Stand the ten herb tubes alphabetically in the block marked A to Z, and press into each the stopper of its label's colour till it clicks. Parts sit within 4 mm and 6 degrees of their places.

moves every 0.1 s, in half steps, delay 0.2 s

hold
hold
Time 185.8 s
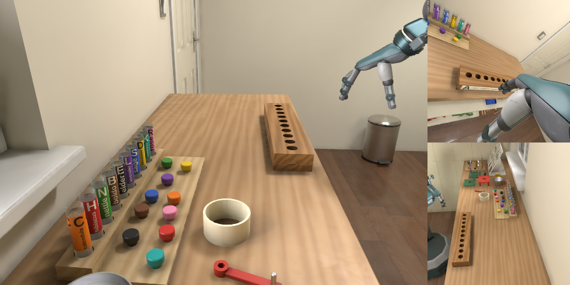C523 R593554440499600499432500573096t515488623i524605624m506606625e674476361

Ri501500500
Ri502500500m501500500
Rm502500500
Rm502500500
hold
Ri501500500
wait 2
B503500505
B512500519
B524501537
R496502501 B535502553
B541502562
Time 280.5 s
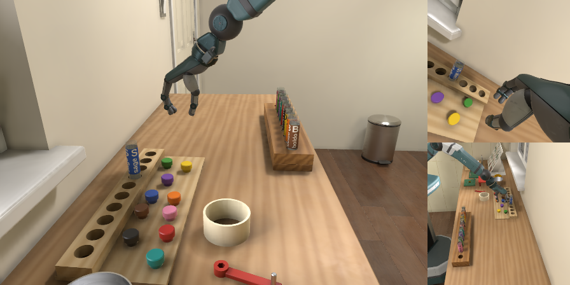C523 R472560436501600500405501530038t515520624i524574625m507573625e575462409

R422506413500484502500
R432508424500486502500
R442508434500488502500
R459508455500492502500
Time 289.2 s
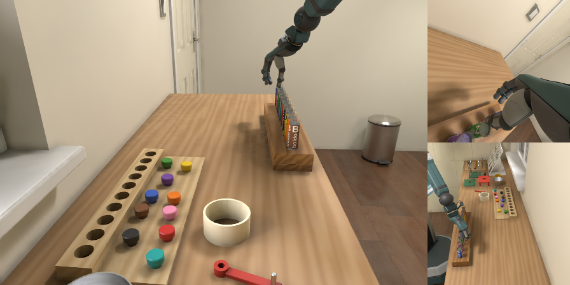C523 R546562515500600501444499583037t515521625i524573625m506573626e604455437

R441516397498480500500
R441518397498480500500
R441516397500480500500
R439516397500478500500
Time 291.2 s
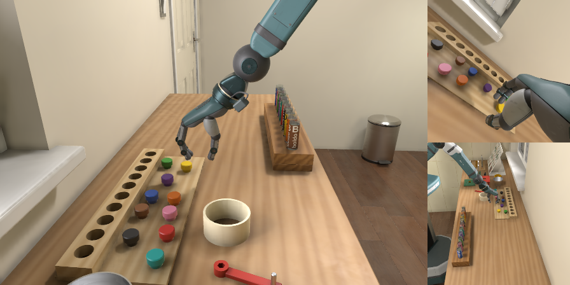C523 R486581409500600500401500516037t515521625i524573625m506573626e573461399

R457516422500486500500
R470514445498492501500
R484512465500494502500
R492506482
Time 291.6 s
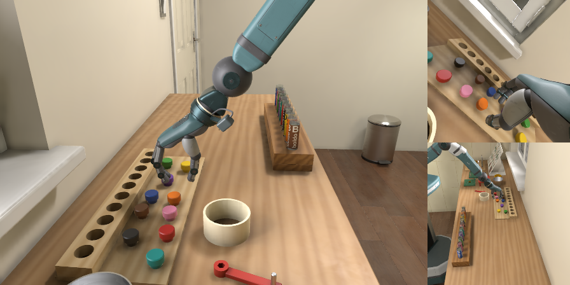C523 R479584395501600500400501507037t515521625i524573625m506573626e568467393

hold
hold
hold
R502512500t501504499m500498499
R504524501t501508499i499498500m500496499
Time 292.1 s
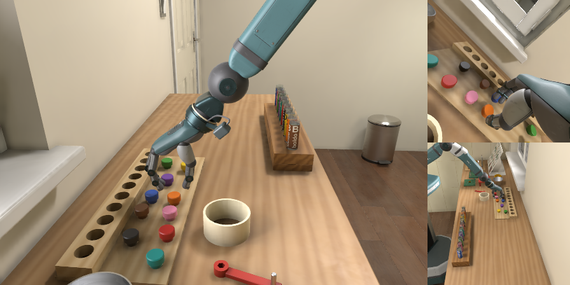C523 R478585393500600500400500505037t515521625i524573625m506573626e567468392

R502530500t500503499i499500500m500499499
R502528500t500506499i500497500m500497500
R502520500t500496501i501499501m500501501
R500508500t500496501
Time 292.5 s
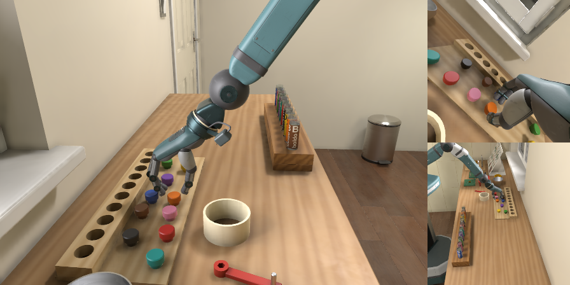C523 R478590393500600500400500505030t515526624i523572625m506571624e565471392

Ri500501500
R500502500t500505500i500493499m501495500
Rt500505500
R500504500t500505500i500495500m500495500
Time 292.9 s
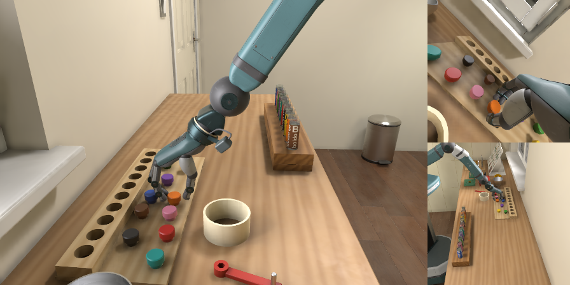C523 R479591393499600500400499505030t515524624i524569625m506570625e565471392

Rt499500500i500501500
Rt500506498i499498499m500499499
Rt501512496i499495498m500496498
Rt502517495i499493498m500494497
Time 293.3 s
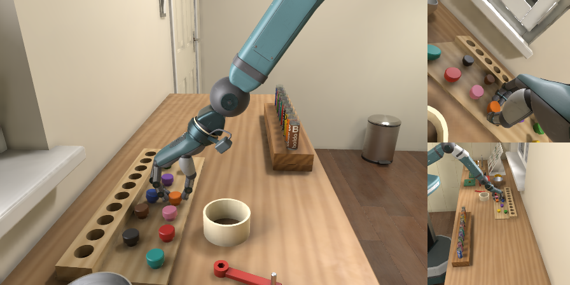C523 R479591393499600500400499505024t515526625i524566625m506565625e564472392

Rt501515496
hold
hold
R500496500m500494498
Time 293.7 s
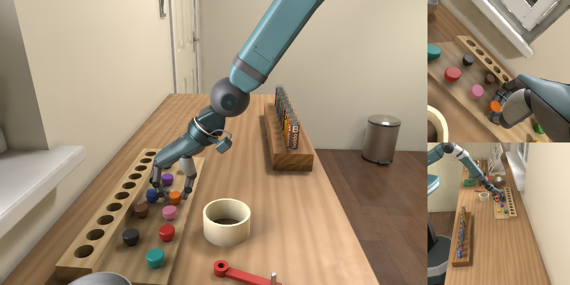C523 R479592393499600500400499505021t515529624i524565625m506565624e564472392

R500486500
R499468498
R502450500
R516442512500504498500
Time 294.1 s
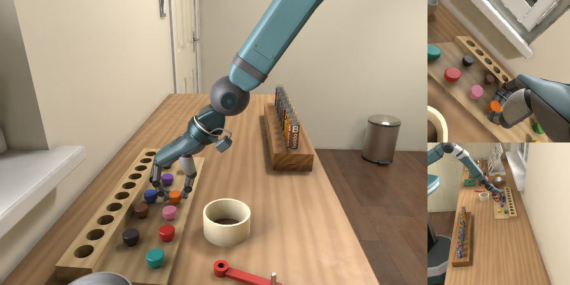C523 R478588393500600500400500505021t515529624i524565625m507565625e566470392

R533440526500506500500
R553448544500510500500
R571456556500512498500
R581464565500514498500
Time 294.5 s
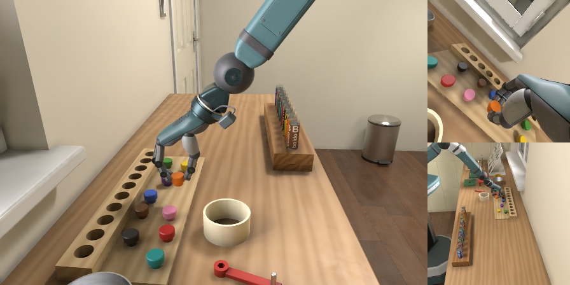C523 R483578397499600500400499508021t515529624i524565625m507565625e574459394

R582468567500516500500
R584472570500516498500
R584474570500518498500
R584476570500518498500
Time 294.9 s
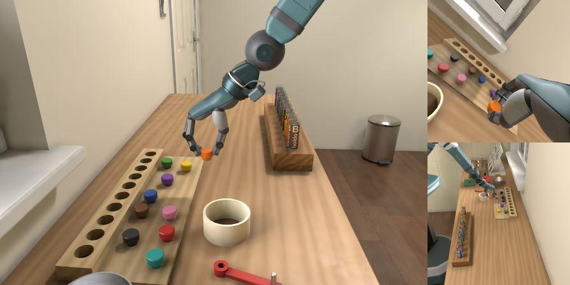C523 R500570410499600500402499519021t515529624i524565625m507565625e586449398

R583476572500520498500
R583476572500520498500
R585478572500522498500
R587478575500524498500
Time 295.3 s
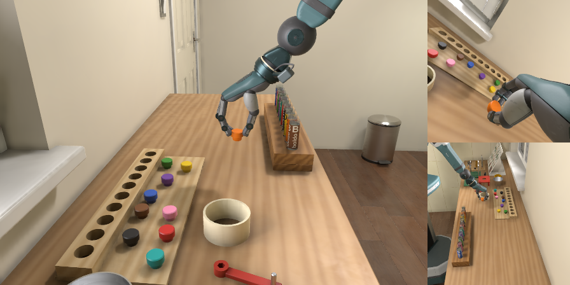C523 R519564426500600500406500534021t515529624i524565625m507565625e599442401

R587480575500524498500
R585482572500524498500
R583484572500524498500
R575488566502522499500
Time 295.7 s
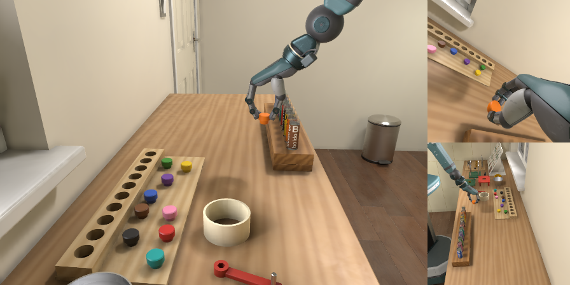C523 R535560438500600499412500548021t515529624i524565625m507565625e611437403

R565496555502520500500
R548504540500514500500
R530508528500510498500
R515506516
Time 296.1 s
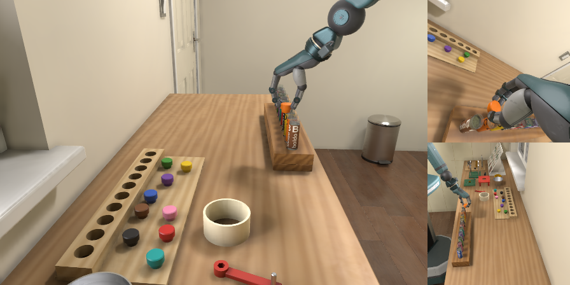C523 R549558450499600500421500561021t515529624i524565625m507565625e617436403

hold
hold
hold
hold
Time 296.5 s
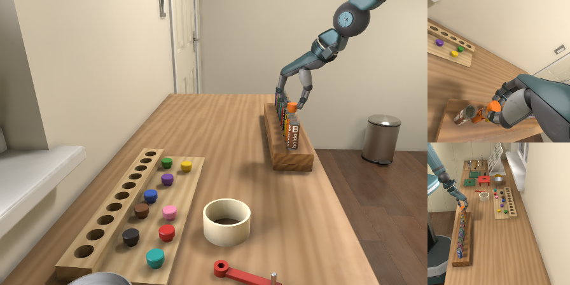C523 R551559452500600500423500563021t515529624i524565625m507565625e617436404

hold
R500506500
R502512500
R502516500
R500516500
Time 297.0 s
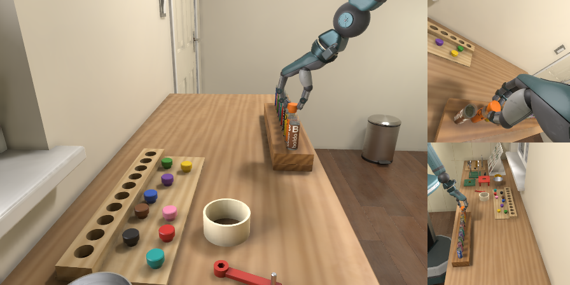C523 R552561453500600500423500563021t515529624i524565625m507565625e616436405

R500510500
R500504500
hold
hold
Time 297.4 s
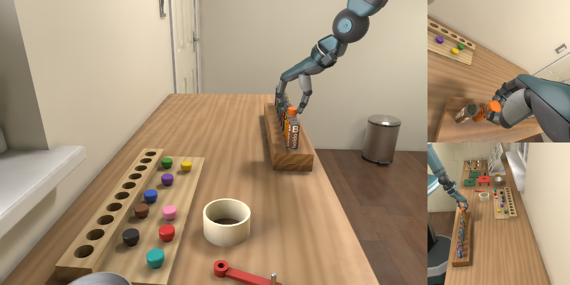C523 R552563453500600500423500563021t515529624i524565625m507565625e614437406

R500508500t502518495i498491498m499492497
R500514500t503530488i498485495m499486494
R500524500t504536484i497482494m499483493
R500532498i497482494m499483493
R502532499t505536484
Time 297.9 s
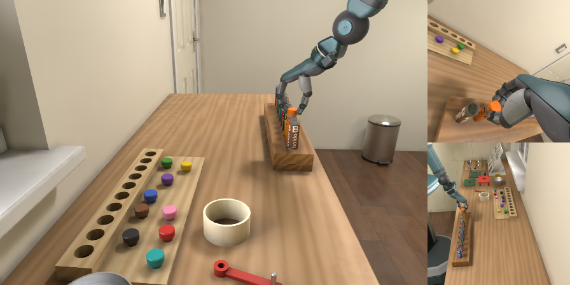C523 R551564453500600500423500563020t515530624i524565625m506565624e613438407

R502526499
R500498498
R502468499t503533484i498481493m500482492
R502470499
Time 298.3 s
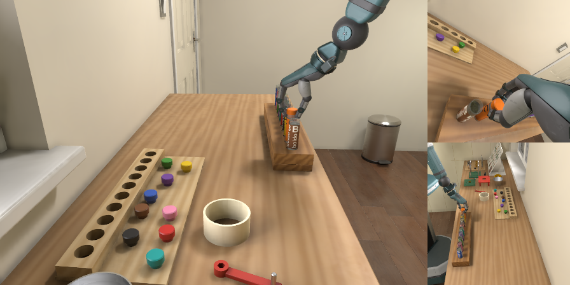C523 R551567453500600500423500563016t516533623i523564625m505564624e612438408

hold
hold
hold
R500510500t502531486i496483494m501483493
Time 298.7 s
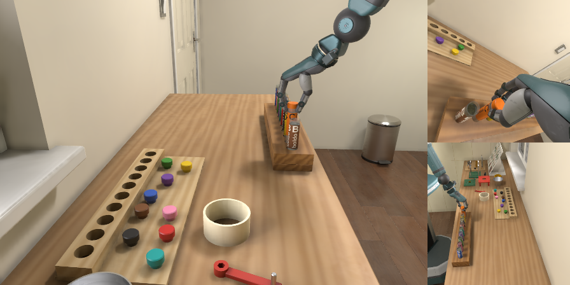C523 R552563453500600500423500563016t516533623i525563625m504564624e615437406

R500522500t501526489i496486495m502486494
R500524500t501522491i497488496m502488495
R500518500t500516495i498491498m501491497
R500510498t500506498i500497499m499497499
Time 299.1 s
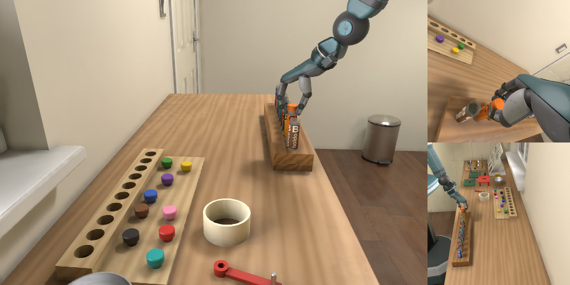C523 R552566453500600500423500563017t516532623i525564625m506565625e612438408

R500504500t501500500i500501500m499501500
Rt500498500i500503500m499503500
Rt500496500i500505500m499505500
Rt500490500i499509500m500509500
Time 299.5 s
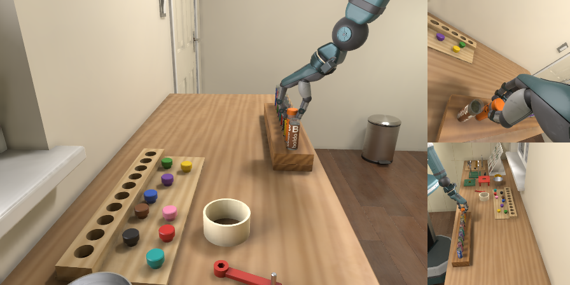C523 R552567452500600500423500563020t516530624i525565625m505566625e611439409

Rt500491500i499506500m501507500
Rt500495500m502502500
R500496500
R500484500
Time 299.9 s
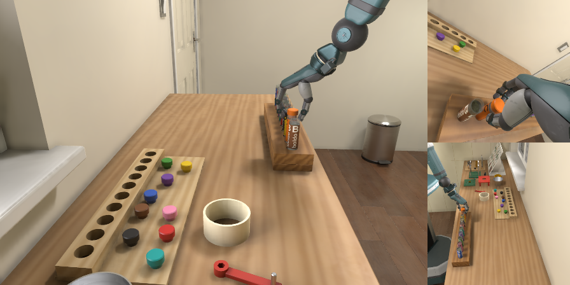C523 R552567452500600500423500563038t516521624i524573625m506574625e611439409

R500474500
R500480500
hold
hold
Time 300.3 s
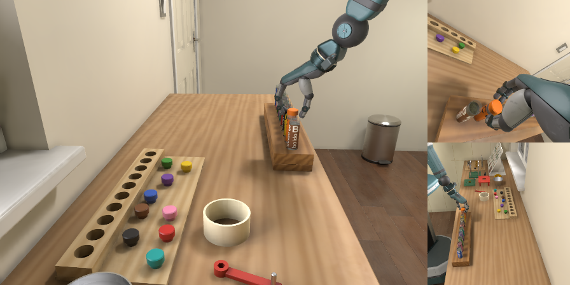C523 R552564452500600500423500563037t516520624i524573625m506573625e614437407

Rt499504500i500496500m500496500
hold
Ri500496500m500496500
R500502500t500503500i500496500m500496500
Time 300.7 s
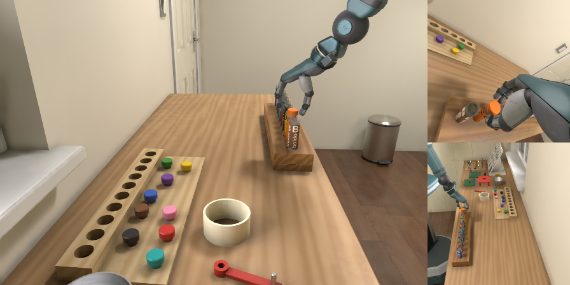C523 R552564453500600500423500563033t515522624i524571625m506571625e614437406

Ri500496500m500496500
Rt500503500i500495500m500496500
Ri500495500m500496500
Rt500498500i500501500m500496500
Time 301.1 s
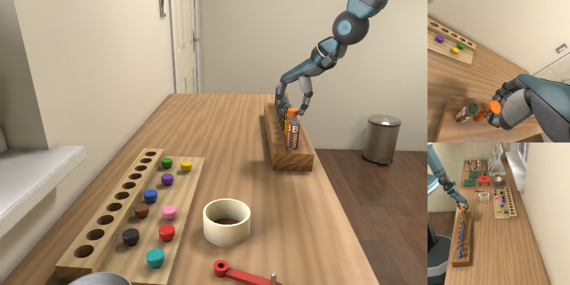C523 R552564452500600500423500563025t515526624i524566625m506565625e614437407

Rt500503500i499499500m500500499
Rt501510498i499496499m500498499
Rt501512498i499494499
R500494500m500496499
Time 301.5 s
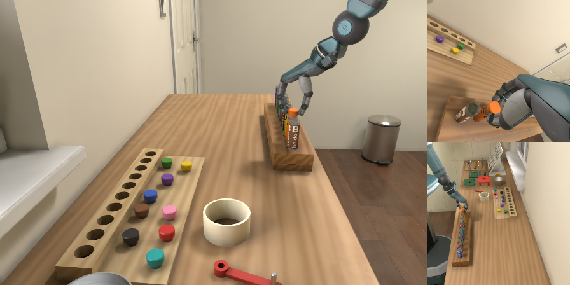C523 R552564453500600500423500563024t515525624i524565626m506564625e614437407

R500490500t501510498i499493498m500494498
R500492500t501511498i499492498
hold
Rt501512497
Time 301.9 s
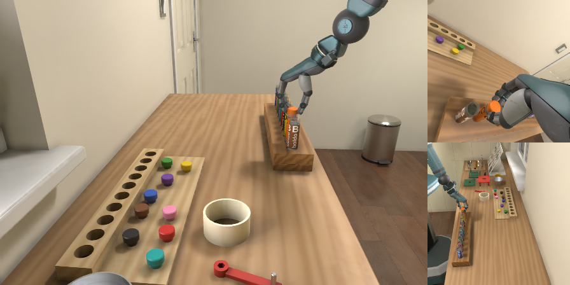C523 R552563452500600500423500563022t515527624i524564626m507564625e615437406

hold
Rt501513497
R500506500
R500510500t501510498i499494499m500496499
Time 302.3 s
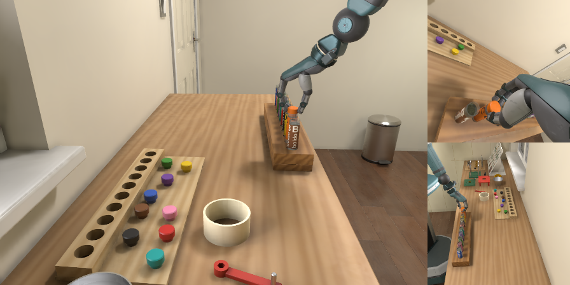C523 R552562452500600500423500563022t515527624i524564626m507564625e615437406

R500510500t500503499i500498499m500498499
Rt500499500i500501500m500501500
Rt500497500i500503500m500503500
R500498500t500495500i500505500m500505500
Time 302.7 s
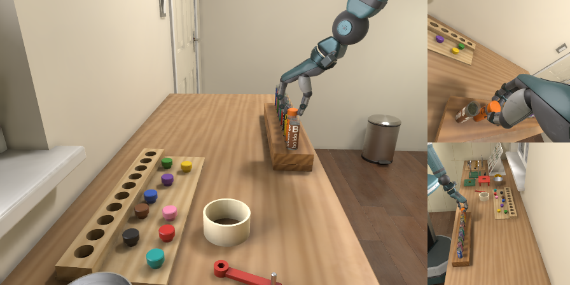C523 R552564453500600500423500563023t515526624i524564626m507564625e613437407

R500478500t501493500i500509500m500508500
R497460497t501497500i500507500
R478462490500494500500i499503500
R452478486500488500500t500501500m500501500
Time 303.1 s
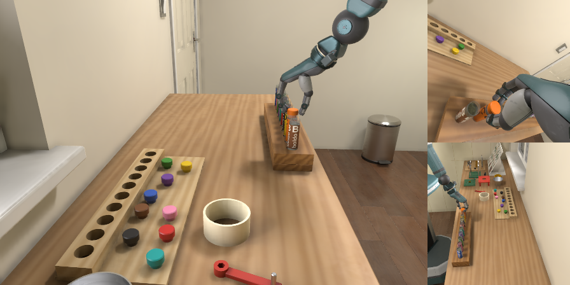C523 R551560452500600500423500563037t515520624i524573626m507572625e617436404

R423504479500484500500
R404526470500482500500
R397538467500480500500
R396544464500480500500
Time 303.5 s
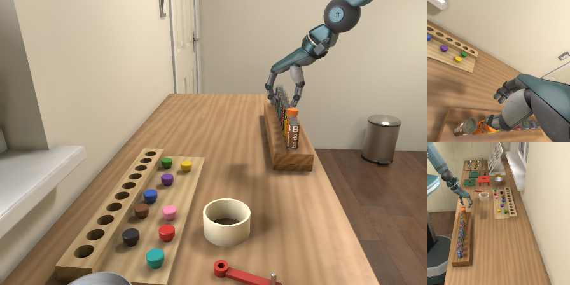C523 R537559448500600500416500554037t515521624i523573626m507573625e610438405

R396546462500482502500
R396546462500484502500
R394546464500484502500
R396546464500486502500
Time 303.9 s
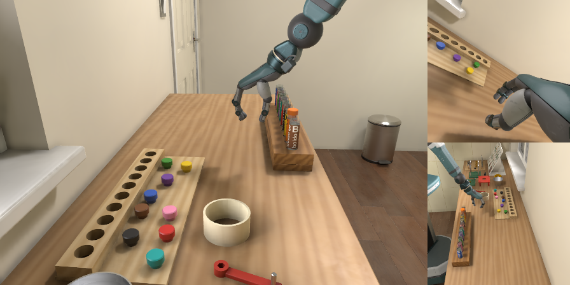C523 R518568442501600500410501544037t515521624i523573626m507573625e593447409

R396546464500486502500
R397544465500488502500
R409538468500490502500
R422530473501490502500
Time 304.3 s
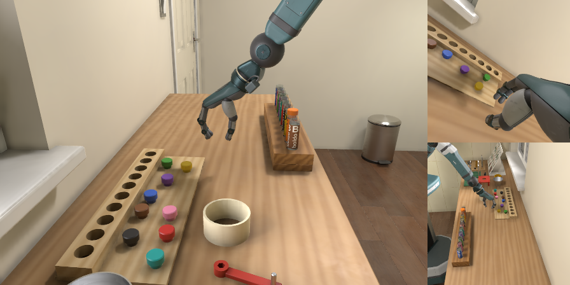C523 R494578434501600500406501533037t515521624i523573626m507573625e577460409

R447526481
R470522489
R487512495500500502500
R495504497
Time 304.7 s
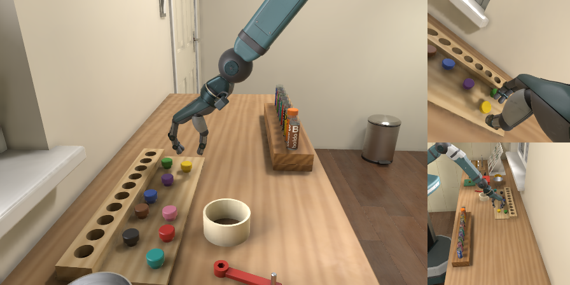C523 R482584431501600500404501529037t515521624i523573626m507573625e569468408

hold
hold
R502512500
R501524502
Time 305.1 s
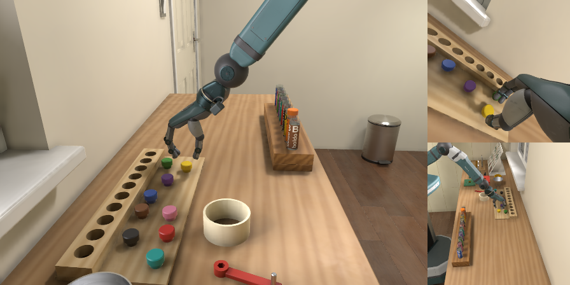C523 R481585430500600500404500529037t515521624i523573626m507573625e569469408

R500530502
R498528500t500505500i500494499m500496500
R500520500
R502510500t500505500i500494500m500496500
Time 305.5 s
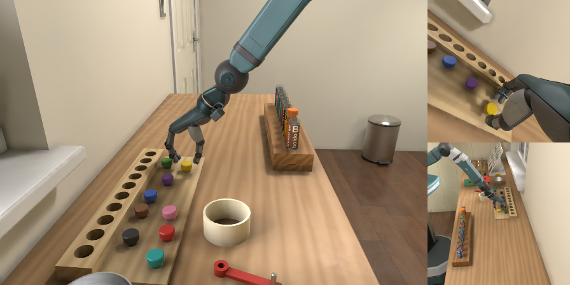C523 R481590430500600500404500529037t515521624i523573626m507573625e567472409

Rt500504500i500496500m500496500
R500500500t500504500i500496500m500496500
Rt500499500i501500500m500496500
Ri500501500m500495500
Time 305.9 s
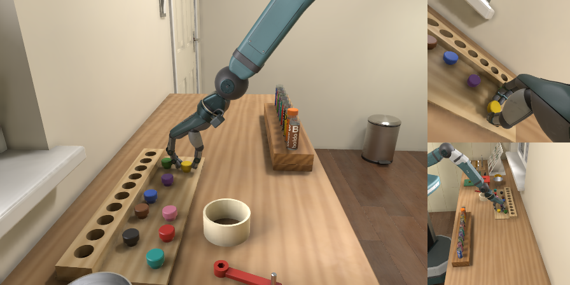C523 R481592430500600500404500529025t515526625i524566625m507567625e566473409

Rt500507498i500497499m500499499
R500496500t501513497i499494499m499498499
R500486500t500510498i499496499m500499499
R500468500t500509498i499496499m500497499
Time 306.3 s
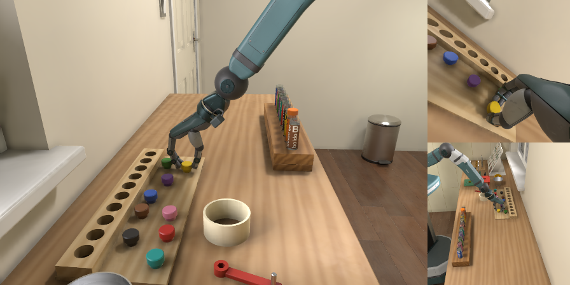C523 R481591430500600500404500529023t515527624i524565625m506566625e566473409

R504450501t501510498i499494499m500496499
R516440510500502500500m500495498
R530434522500504500500i499494498
R553438538500510500500
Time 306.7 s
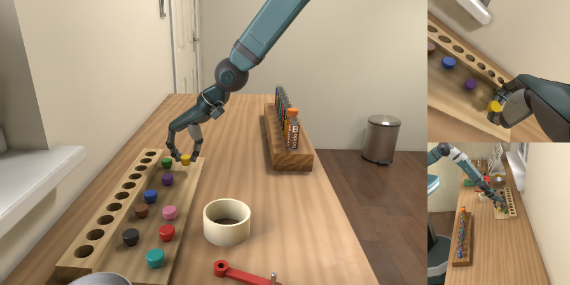C523 R482582431500600500404500529022t515528624i524565626m507566625e571467408

R570446550500514500500t501511497
R579454556500514498500t501512497
R583460557500516498500t501514496i499493498m499494498
R587464556500516498500t501515496i499492498
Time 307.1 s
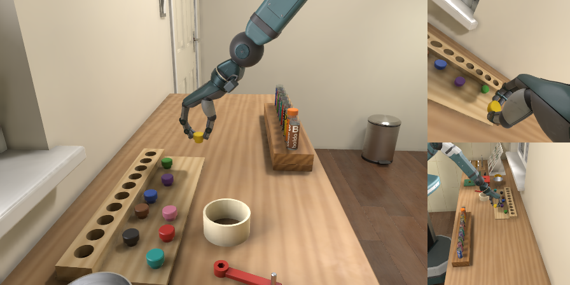C523 R494571439499600500407499536022t515528624i524565625m507566625e582455410

R590468555500518498500
R592472553500518498500
R595474550500518498500
R598478546500518498500
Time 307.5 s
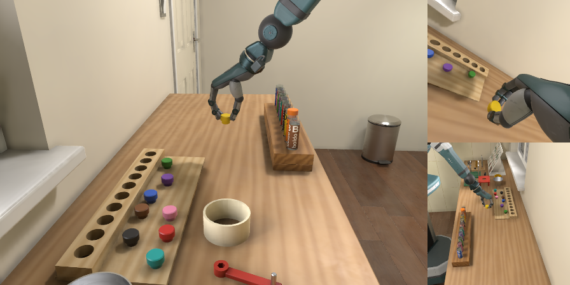C523 R512564450499600500412500547021t515529624i524565625m506566625e595447411

R601480543500520498500
R602486537500520498500
R601490533500520498500
R591496524500518498500
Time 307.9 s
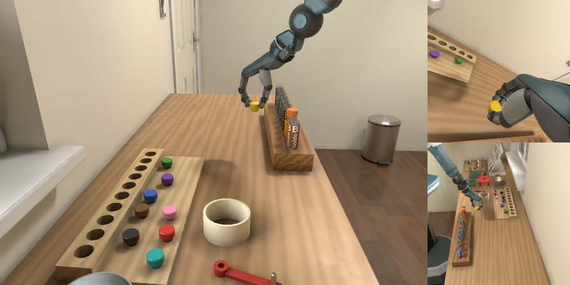C523 R532559459499600500419500559021t515529624i524565625m506566625e607440410

R576500518500514498500
R554506513500510498500
R535510509500506498500t500512497i499493498m500495498
R519506507t500509498i499494499m500496499
